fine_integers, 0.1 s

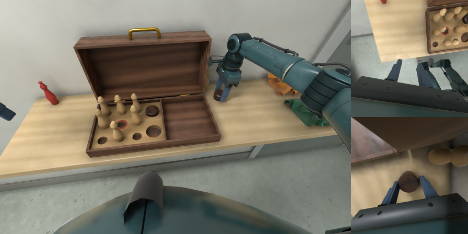R 608 -274 874, -1 10 -100, 100 3 -1, 54. L 402 339 1061, 16 -7 -98, -35 -94 1, 40. Base. Head -8 48. Camera 107 -11 1315, 66 -9 -74, -14 -99 0
60848,-27387,87373,-21392,-21927,-957,5358,40165,33882,106084,30437,-5498,2637,3960,0,0,0,-1393,8364

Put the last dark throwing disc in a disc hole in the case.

60852,-27398,87366,-21397,-21920,-964,4536,40168,33880,106083,30438,-5498,2636,3960,-9,9,0,-1406,8353
